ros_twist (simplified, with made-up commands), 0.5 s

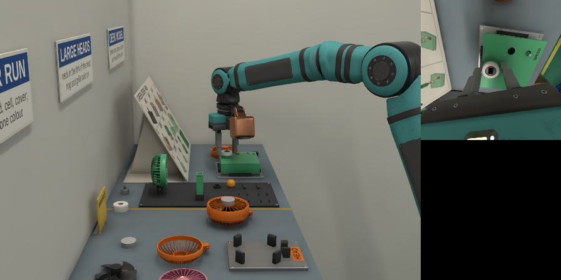R 824 -235 68, 0 0 -100, -61 -79 0, 43. Base. Camera 77 1109 509, 50 -83 -26, -86 -52 1

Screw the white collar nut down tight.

twist: {linear: {x: -0.001, y: 0.000, z: -0.001}, angular: {x: 0.00, y: 0.00, z: -0.02}}
gripper: {position: 0.028}
cmd_vel: {linear: {x: 0.000, y: 0.000}, angular: {z: 0.000}}
